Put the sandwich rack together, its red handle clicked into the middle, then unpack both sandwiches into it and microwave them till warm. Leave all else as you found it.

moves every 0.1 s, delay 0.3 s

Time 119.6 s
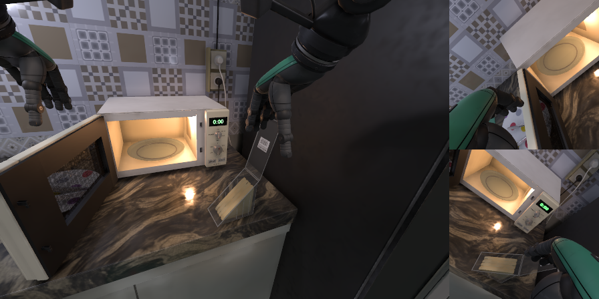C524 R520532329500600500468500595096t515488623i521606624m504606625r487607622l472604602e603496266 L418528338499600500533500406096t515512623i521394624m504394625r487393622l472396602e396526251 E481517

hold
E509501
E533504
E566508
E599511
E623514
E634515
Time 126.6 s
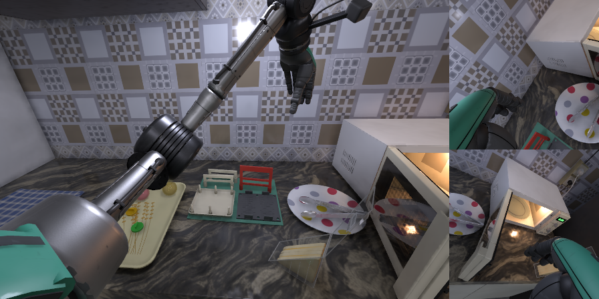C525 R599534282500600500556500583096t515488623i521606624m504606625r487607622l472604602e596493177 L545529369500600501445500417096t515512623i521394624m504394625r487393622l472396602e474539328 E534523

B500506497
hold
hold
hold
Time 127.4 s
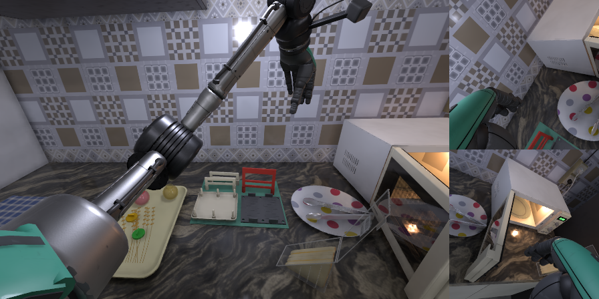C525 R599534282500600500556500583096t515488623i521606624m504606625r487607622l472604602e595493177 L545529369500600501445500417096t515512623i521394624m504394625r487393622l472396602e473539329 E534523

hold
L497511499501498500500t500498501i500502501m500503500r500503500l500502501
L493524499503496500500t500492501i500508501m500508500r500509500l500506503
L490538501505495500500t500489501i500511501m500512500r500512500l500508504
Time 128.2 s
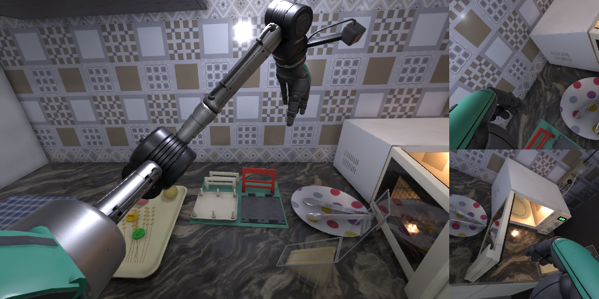C525 R599534282500600500556500583096t515488623i521606624m504606625r487607622l472604602e595493177 L543539370500600505449504414087t515504624i521403626m504402625r488402622l472401605e468547330 E534523

L487552499506493500500t500487500i500511500m500512500r500512500l500515502e472526495
L487553499506492500500t500489500i500512500m500512500r500512500l500512500e473523493
L486553500506492500500t500491500i500512500m500512500r500512500l500509499
L486552501506492501500t500492500i500506500m500505500r500505500l500510500
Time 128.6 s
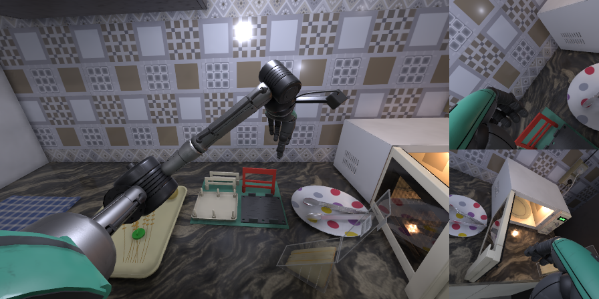C525 R599534282500600500556500583096t515488623i521606624m504606625r487607622l472604602e595493177 L537561370498599514459512410056t515489624i521418626m504417625r488417622l473411609e457562329 E534523

L486553500506492501500t500498500i500504500m500505500r500504500l500505500
L487553500506492500500t500497500i500502500l500505500
L487553500506493500500t500495499i500505499m500503499l500502500
L487552500506493501500t500499500i500501500m500501500e488515490
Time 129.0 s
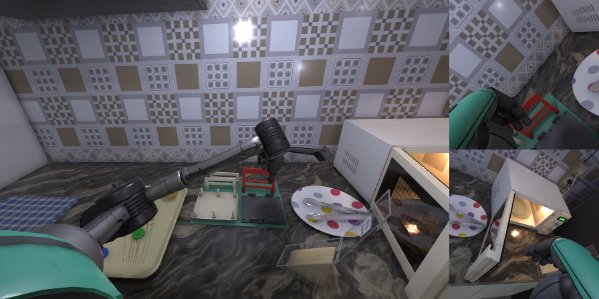C525 R599534282500600500556500583096t515488623i521606624m504606625r487607622l472604602e595493177 L531584370495597523470521407030t515476624i521432626m504431625r488431622l473426609e446572326 E534523

L487550500506492501500t500499500e492513491
L489541500505494500500t500501500
L493529499503496500500
L496515499
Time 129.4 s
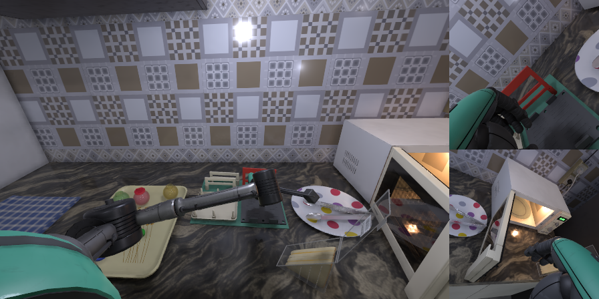C525 R599534282500600500556500583096t515488623i521606624m504606625r487607622l472604602e595493177 L525607371492595531480529406022t515472624i521435625m504434625r488433622l472431609e440580321 E534523

L499505500501499500500
hold
hold
L499501496
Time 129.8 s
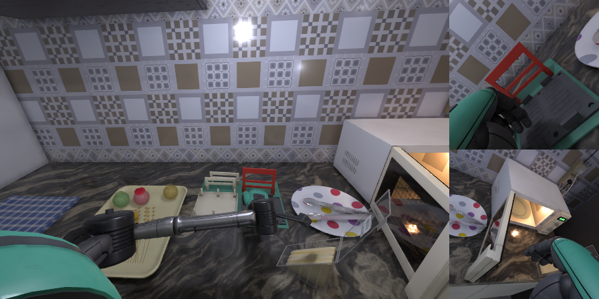C525 R599534282500600500556500583096t515488623i521606624m504606625r487607622l472604602e595493177 L522620371490593535486534407024t515473624i521434626m504434625r488433622l472431609e438584318 E534523

L497504493
L497510495
L499514498
L500513499
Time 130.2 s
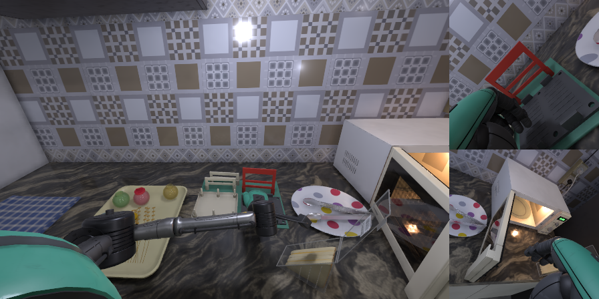C525 R599534282500600500556500583096t515488623i521606624m504606625r487607622l472604602e595493177 L521620370490593536487534407024t515473624i521434626m504434625r488433622l472431609e438584318 E534523

L500510500
L500505500
hold
Lt500499501i500503500m500503500r500503500l500503500
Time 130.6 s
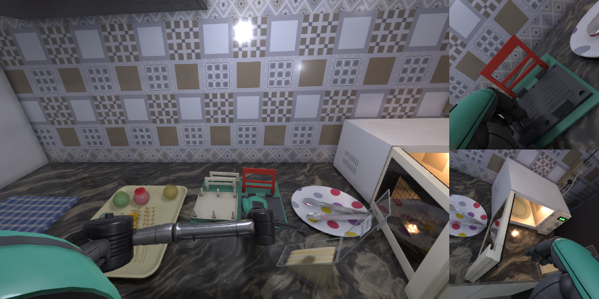C525 R599534282500600500556500583096t515488623i521606624m504606625r487607622l472604602e595493177 L521625369490593536486534407024t515473624i521434626m504434625r488433622l472431609e437586317 E534523

Lt500497501i500506500m500505500r500505500l500505500
Lt500496501i500506500m500505500r500505500l500505500
Lt500495500i500506500m500505500r500505500l500505500
Lt500494500i500506500m500505500r500505500l500505500
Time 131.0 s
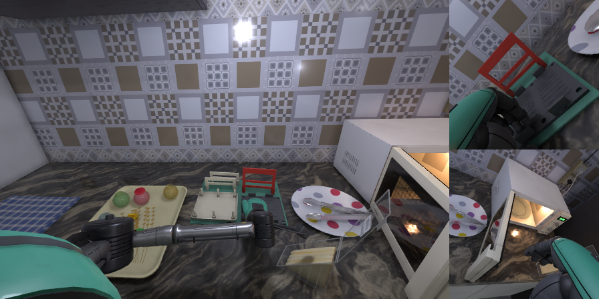C525 R599534282500600500556500583096t515488623i521606624m504606625r487607622l472604602e595493177 L521627369490593536486534407022t515472624i521435626m504435625r488434622l472432609e437586316 E534523

Lt500493500i500507500m500506500r500505500l500505500
Lt500492499i500507499m500506499r500505500l500506500
Lt501492499i500501499m500506500r500505500l500506500
Lt501491497i500505498m500501499r500507500l500507500
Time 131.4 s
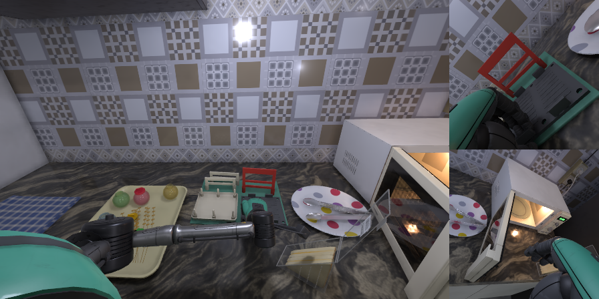C525 R599534282500600500556500583096t515488623i521606624m504606625r487607622l472604602e595493177 L521627369490593536486534407012t515469625i521442626m504441626r488440622l472438609e437586316 E534523

Lt501489496i500505498m500500499r500507500l500506500
Lt501490497
Lm500501499
hold
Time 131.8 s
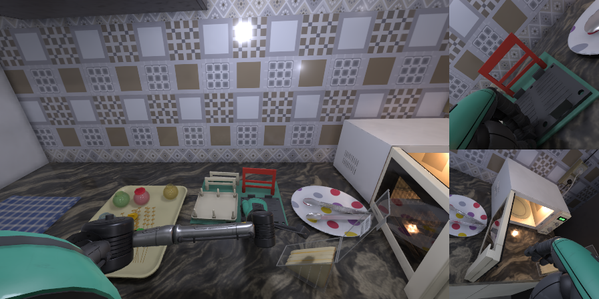C525 R599534282500600500556500583096t515488623i521606624m504606625r487607622l472604602e595493177 L521626369490593536486534407003t514465625i521446625m504447626r488447622l472446609e437586317 E534523

Lt501491497
hold
L500500502
L500491502
L500481502
L500472501i499506498m500502499e500490507
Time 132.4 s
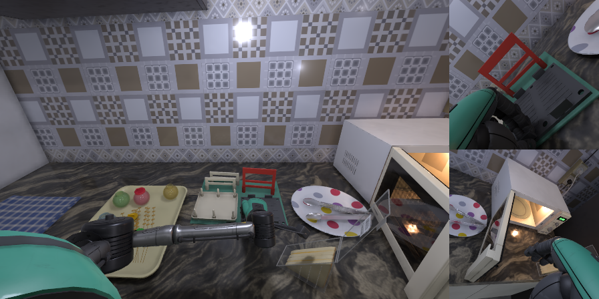C525 R599534282500600500556500583096t515488623i521606624m504606625r487607622l472604602e595493177 L521626369490593536487534407003t514464625i522446625m504446625r488452622l472450609e437586317 E534523

L499469499t502490497i499507498m500503499
L492471500
L481476501t503488496i499508497m500505498
L466487503
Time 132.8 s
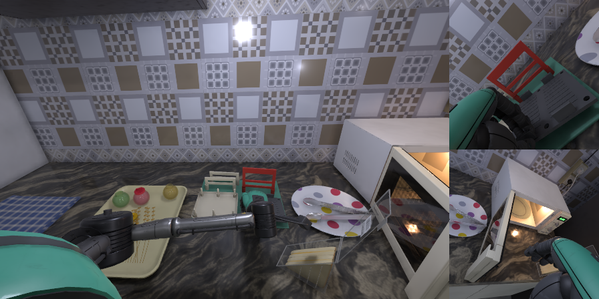C525 R599534282500600500556500583096t515488623i521606624m504606625r487607622l472604602e595493177 L521618369490593536487534407003t514463624i521446626m504444625r488452622l472450609e437584318 E534523

L454496504t503486496i499509497
L448501504t503485495i499509496m501505497
L447501503t503484495i499511496
L448501503t504483494i499511495m501506497
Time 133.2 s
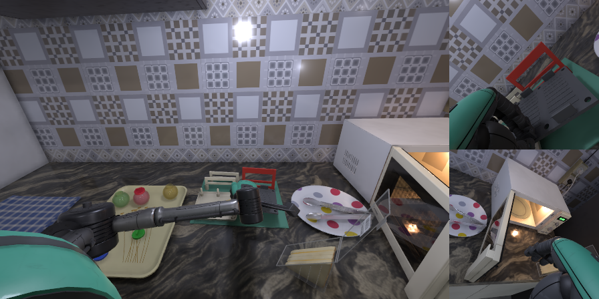C525 R599534282500600500556500583096t515488623i521606624m504606625r487607622l472604602e595493177 L510610370489593536486534407002t514463624i521447626m503445625r488452622l472450609e429579318 E534523

L451500503
L460500503t504482493i499513494m500507497
L472500502t504481492
L486500501t504480492i499514494
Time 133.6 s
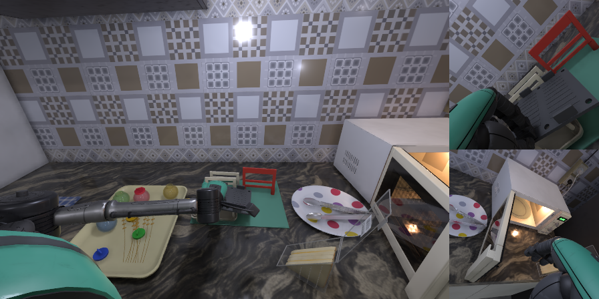C525 R599534282500600500556500583096t515488623i521606624m504606625r487607622l472604602e595493177 L488611371490593536486534407001t514462624i521447626m504445625r488452622l472450609e409565311 E534523

Lt505479492m501508497
L500500500
Lt505477491i499516493m501509496
Lt505476490
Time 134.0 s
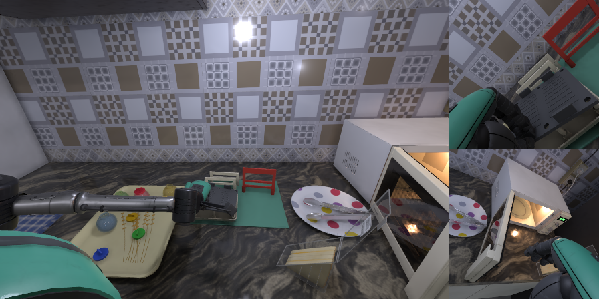C525 R599534282500600500556500583096t515488623i521606624m504606625r487607622l472604602e595493177 L478611372490593536486534407001t514461624i521447625m504445625r488452622l472450609e400553306 E534523

L499499502502498497500t505475489i498517492
L499499504504496495500
L500499504505495494500t505473488i495517492m500510495
L501499503505495494500t504472487m499511494
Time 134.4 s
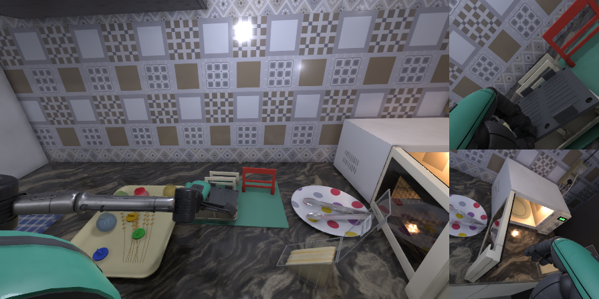C525 R599534282500600500556500583096t515488623i521606624m504606625r487607622l472604602e595493177 L478611372490593536487535407000t514461624i523447625m505445626r488452622l472450609e400553306 E534523

L500499502503497496500t506470486i492515492m499512494
Lt507469485i492516491m500513493
hold
Lt509468484i496519490
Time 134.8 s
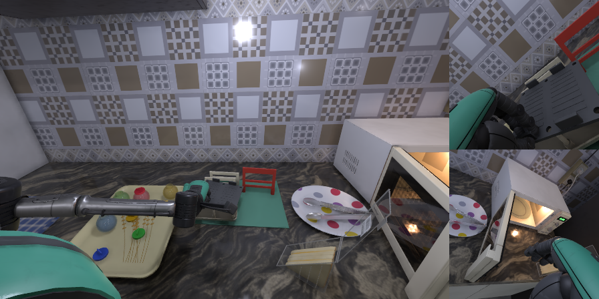C525 R599534282500600500556500583096t515488623i521606624m504606625r487607622l472604602e595493177 L478610373495591541496541409000t514462624i527450625m504444626r488452622l472450609e400554306 E534523

hold
L501500500499497499500
L501499501497493498500
L501499501496492498500
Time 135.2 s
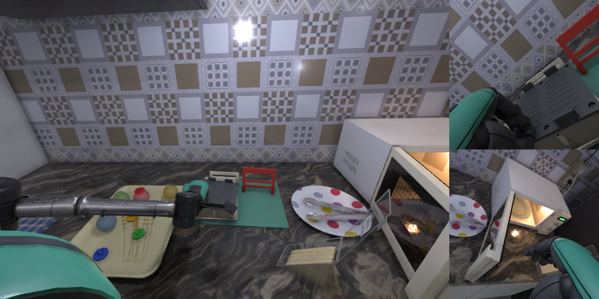C525 R599534282500600500556500583096t515488623i521606624m504606625r487607622l472604602e595493177 L478610374495591542496541409000t513461624i521448625m504444626r488452622l472450609e400554306 E534523

L501499501496493499500
hold
hold
hold
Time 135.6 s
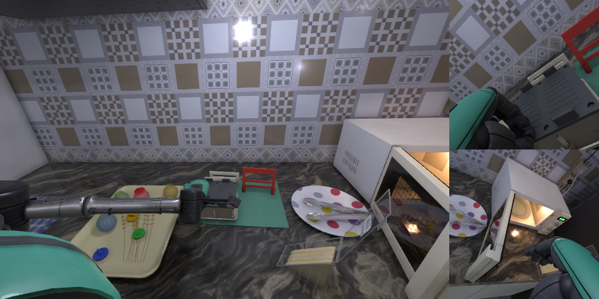C525 R599534282500600500556500583096t515488623i521606624m504606625r487607622l472604602e595493177 L478611374494593537506537407000t513461624i520448625m504444625r488452622l472450609e402557307 E534523

Lt511468483i499521489m501513493
L500500499
L501504499500501500500
L501509499499502499500
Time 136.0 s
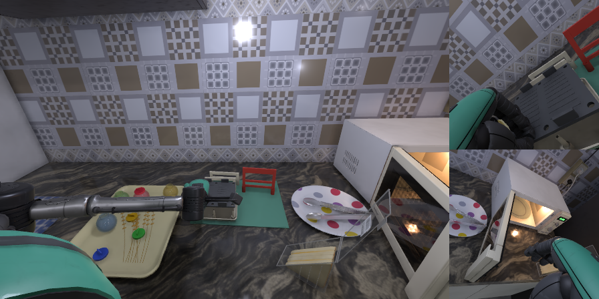C525 R599534282500600500556500583096t515488623i521606624m504606625r487607622l472604602e595493177 L478611374493593536508536407000t513461624i520448625m504445625r488452622l472450609e403558308 E534523

L501511500
L500510500
L500509500
L500507500t511469484
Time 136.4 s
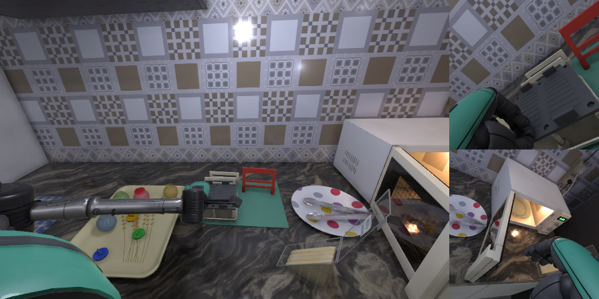C525 R599534282500600500556500583096t515488623i521606624m504606625r487607622l472604602e595493177 L478613374494594535506535407000t513460624i521448625m505444625r488452622l472450609e403558308 E534523

L501504499
hold
hold
hold
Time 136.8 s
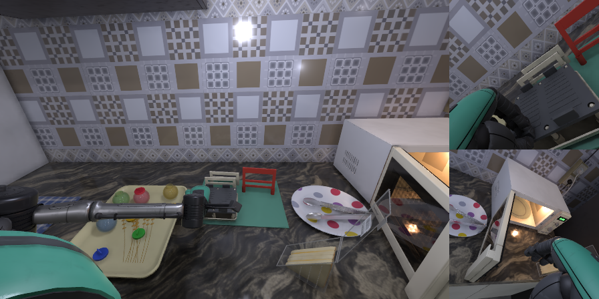C525 R599534282500600500556500583096t515488623i521606624m504606625r487607622l472604602e595493177 L478617374494594535506535407000t513460624i521448625m505444625r488452622l472450609e403560308 E534523

L499501502497501500500
L499503503494501500500
L499505502
L500507500500500500500e500499501
L500508498504500500500
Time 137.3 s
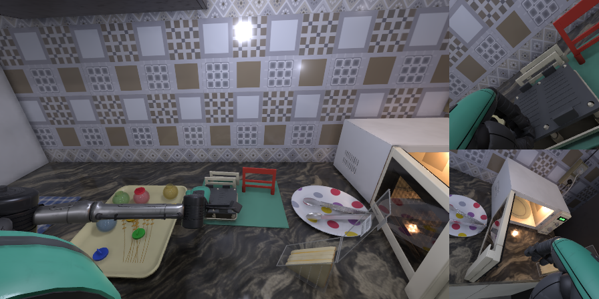C525 R599534282500600500556500583096t515488623i521606624m504606625r487607622l472604602e595493177 L479617374495594533505533406000t513460624i521448625m505444625r488452622l472450609e403560308 E534523

L500507498506500499500
L500505498504500499500
L500501499502500500500t512469485
hold
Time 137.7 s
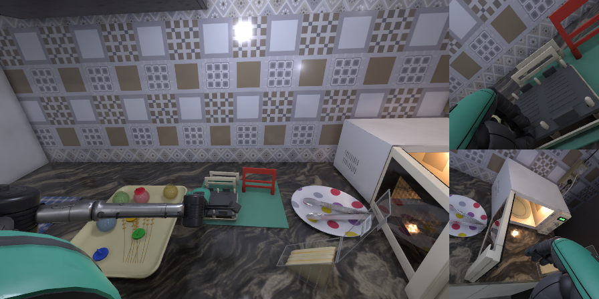C525 R599534282500600500556500583096t515488623i521606624m504606625r487607622l472604602e595493177 L478620374494595532505532405000t513460624i521448625m505445625r488452622l472450609e404560308 E534523

hold
Lt511471486i499521490
Lt506485495i499510496m500506497
Lt500501500i501500500m500500501
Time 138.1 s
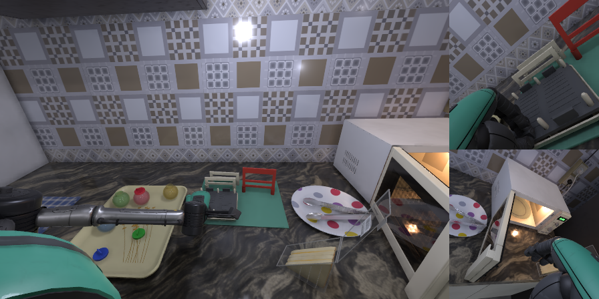C525 R599534282500600500556500583096t515488623i521606624m504606625r487607622l472604602e595493177 L478622374495593535505536407000t514461624i521448625m505445625r488452622l472450609e404561308 E534523

Li500499500m500499500r500499500l500499500
Lt500501500i500499500m500498500r500498500l500498500
Lt500501499i500498499m500498499r500497500l500497500
Lt501503499i500497499m500497499r500496500l500496500
Lt501509500i500489500m500492500r500490500l500488500
Lt501510501i500489500m499492500r500485500l500484500
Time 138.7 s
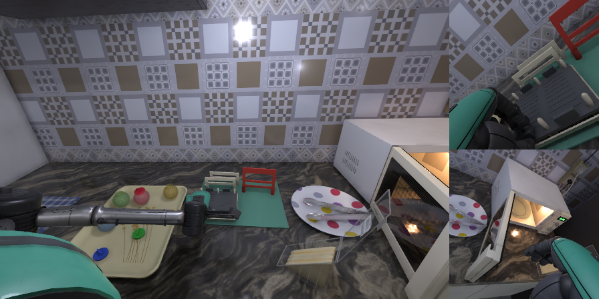C525 R599534282500600500556500583096t515488623i521606624m504606625r487607622l472604602e595493177 L478622374495593535505536407004t513463624i521445626m505443626r488451622l472449609e404561308 E534523

Lt501507501i500493500r500489500
Lt501502500m499498500r500492500
hold
hold
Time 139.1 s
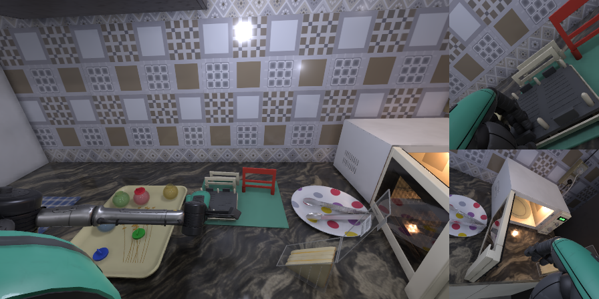C525 R599534282500600500556500583096t515488623i521606624m504606625r487607622l472604602e595493177 L478622374495593535505536407020t514470624i521436625m505435625r488441622l472437609e404561308 E534523

hold
hold
L500489500
L500478501500501500500
L502472508499502500500
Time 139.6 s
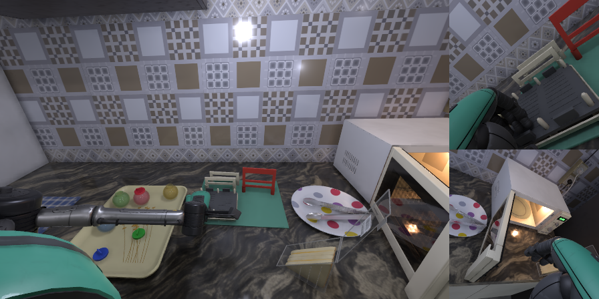C525 R599534282500600500556500583096t515488623i521606624m504606625r487607622l472604602e595493177 L478622374495593535505536407024t515472624i521434625m504433625r488433622l472431609e404561308 E534523

L505473518497504500500
L509481533495507500500
L512491545494509499500
L514496551493510499500
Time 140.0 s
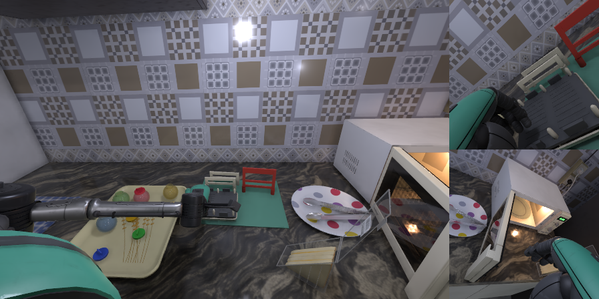C525 R599534282500600500556500583096t515488623i521606624m504606625r487607622l472604602e595493177 L479614375495594535504535407024t515472624i521434625m504433625r488433622l472431609e403558308 E534523

L515497552493511499500
L515497551493511499500
L514497548494510499500
L512497539496508500500
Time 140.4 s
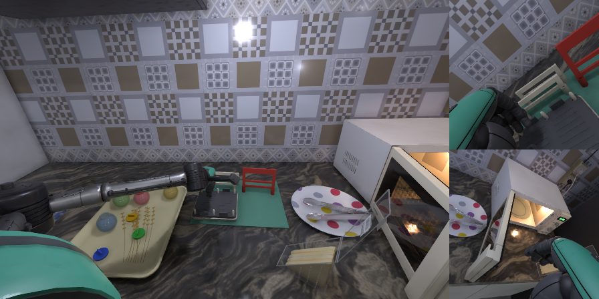C525 R599534282500600500556500583096t515488623i521606624m504606625r487607622l472604602e595493177 L483609392499596526493526404024t515472624i521434625m504433625r488433622l472431609e408562312 E534523

L508498527497506500500
L504499514e512498506
hold
L499500500501500500500
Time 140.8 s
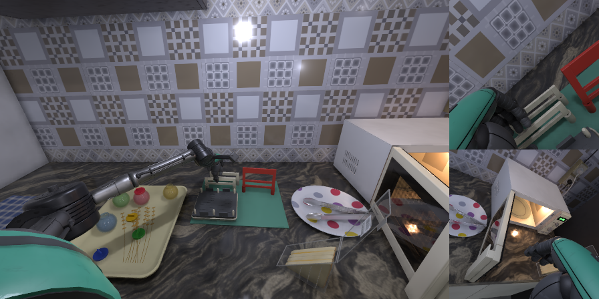C525 R599534282500600500556500583096t515488623i521606624m504606625r487607622l472604602e595493177 L489608411503599516479516404024t515472624i521434625m504433625r488433622l472431609e422567320 E534523

hold
L500501500
L500508501500501500500
L499516501501502500500
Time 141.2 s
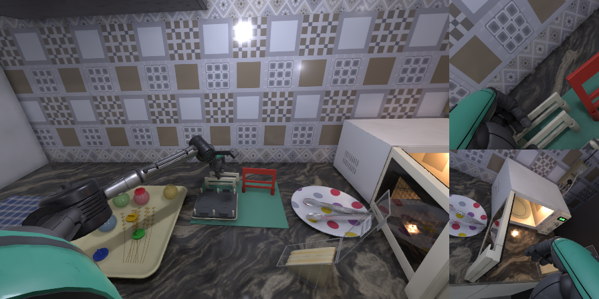C525 R599534282500600500556500583096t515488623i521606624m504606625r487607622l472604602e595493177 L490608415503599515476515404024t515472624i521434625m504433625r488433622l472431609e425567321 E534523

L499518500
L500515500
L500509500
hold
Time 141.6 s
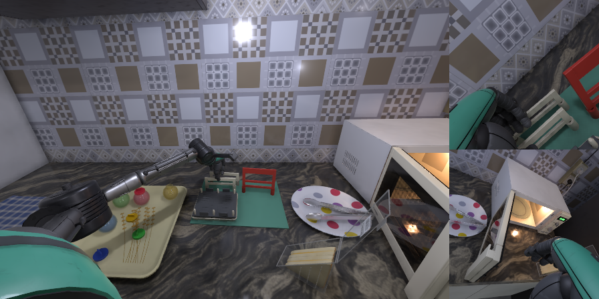C525 R599534282500600500556500583096t515488623i521606624m504606625r487607622l472604602e595493177 L490612415504599515474516405024t515472624i521434625m504433625r488433622l472431609e425568321 E534523

hold
Lt500498501i500501501m500503500r500503500l501503500
Lt500496501i500504501m500505500r500505500l501506500
Lt500495500i500505500m500505500r500505500
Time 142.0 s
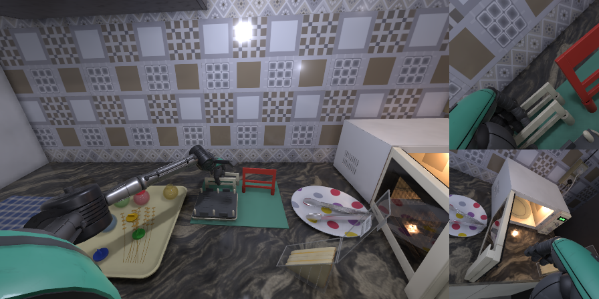C525 R599534282500600500556500583096t515488623i521606624m504606625r487607622l472604602e595493177 L490616415504599516474516405024t515472624i521434625m504433625r488433622l472431609e425570321 E534523

Lt500494500i500507500m500505500r500505500l500505500
Lt500494500i500507500m500505500r500505500l500505500
Lt500495500i500506500m500506500r500505500l500505500
Lt500494500i500507500m500506500r500505500l500506500
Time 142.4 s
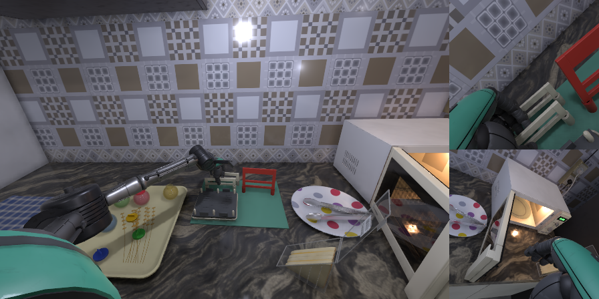C525 R599534282500600500556500583096t515488623i521606624m504606625r487607622l472604602e595493177 L490616415504599516474516405015t515468625i521438626m504438626r488438622l473437609e425570321 E534523

Lt500494500i500506500m500506500r500505500l500505500
Lt500498499i500504498m500501499r500507500l500506500
Lt501488495i500509496m500502498r500506500l500505500
Lt502477490i499512494m500504497
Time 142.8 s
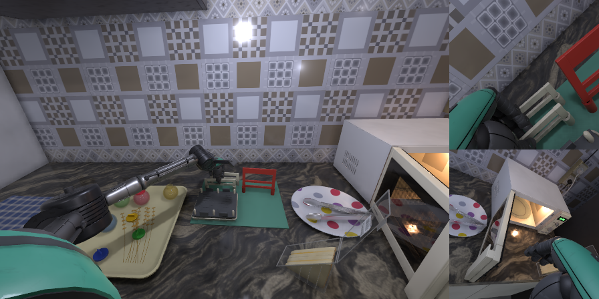C525 R599534282500600500556500583096t515488623i521606624m504606625r487607622l472604602e595493177 L490616415504599516474516405003t515463625i521444627m504446626r488444622l472443609e425570321 E534523

Lt504469485i499513493m500506497r501504498
Lt504470486r501505497
Li499517492m501507497l500502500
Lt502473488i498519492
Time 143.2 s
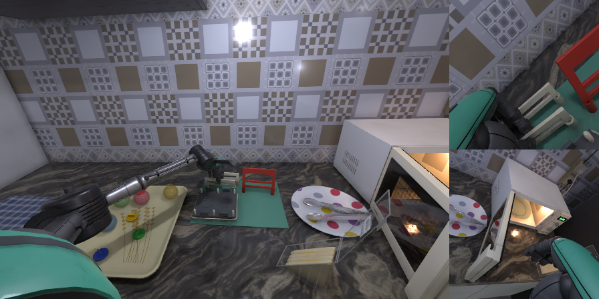C525 R599534282500600500556500583096t515488623i521606624m504606625r487607622l472604602e595493177 L490616415504599516474516405000t515462624i521447626m504447624r487449623l472449610e425570321 E534523

Lr501503499
hold
hold
hold
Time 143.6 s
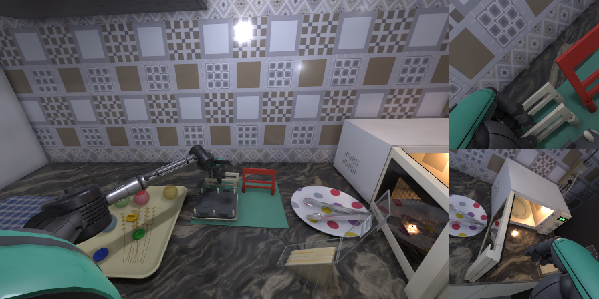C525 R599534282500600500556500583096t515488623i521606624m504606625r487607622l472604602e595493177 L490616415504599516474516405000t518462624i527447626m504448624r487450622l472451610e425570321 E534523

L500498500
L500490499
L500480500500501499500r500505497
L500474500500506499500
L500474499500511500500i492517492
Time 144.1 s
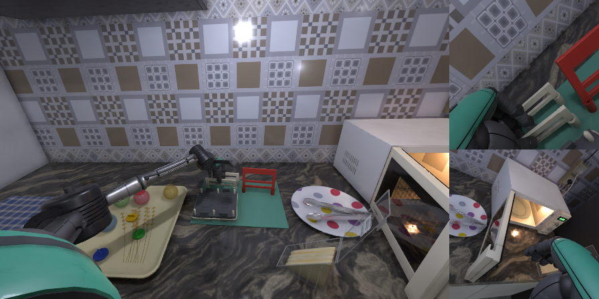C525 R599534282500600500556500583096t515488623i521606624m504606625r487607622l472604602e595493177 L490616415503599516474516405000t518462625i527448626m504448624r488449622l472451610e425570321 E534523

L501480498500515500500
L501487496500517500500
L503493493500518500500
L505496490500518500500t500470486i493518491
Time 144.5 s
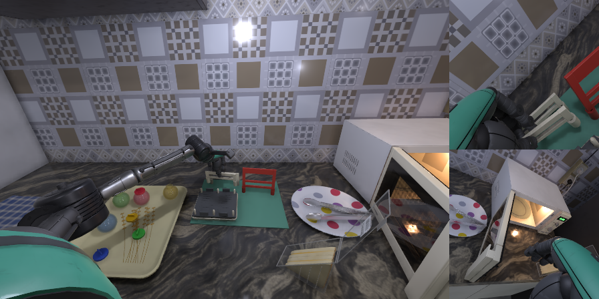C525 R599534282500600500556500583096t515488623i521606624m504606625r487607622l472604602e595493177 L490606415505599515466516407000t518462625i527448626m504448624r487449622l472451610e423566321 E534523

L506499488500518500500
L506499487500518499500
L506500487500518499500i498518492
L506500487500518500500
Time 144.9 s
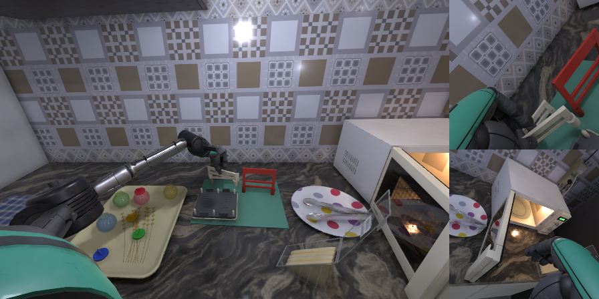C525 R599534282500600500556500583096t515488623i521606624m504606625r487607622l472604602e595493177 L492603412509599514443516419000t517462625i525448626m504448624r487450621l472451610e421565320 E534523

L506500487500518500500i500517493r501502499
L506499488500518500500
L506500487499519500500
L506500487500518500500t501473488r500500501
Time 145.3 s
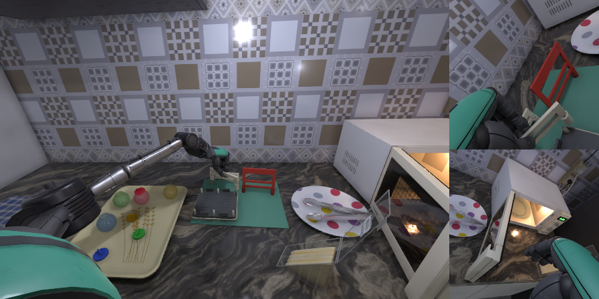C525 R599534282500600500556500583096t515488623i521606624m504606625r487607622l472604602e595493177 L494603407512599511424516437000t515461624i517446626m504448624r488452620l472451610e421565320 E534523

L507500487500518500500e507500504
L506500487500518500500m500507496
L506499487500518500500
L507499487500518500500
